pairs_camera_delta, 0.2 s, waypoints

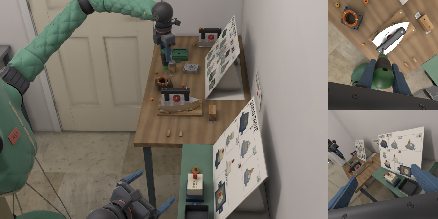R -27 217 1107, 60 -31 74, 74 56 -36, 110. L 6 -235 1766, 7 79 61, 51 50 -70, 31. Base. Camera 1151, -5 -80 -60

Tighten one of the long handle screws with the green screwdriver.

R: position x=+0 y=+0 z=+0 rotation rx=+0.0 ry=+0.0 rz=-0.1 | L: position x=+1 y=+4 z=+1 rotation rx=+1.6 ry=+22.2 rz=+16.0 grip=-10 | base forward=+0 left=+0 turn_left=+0.0
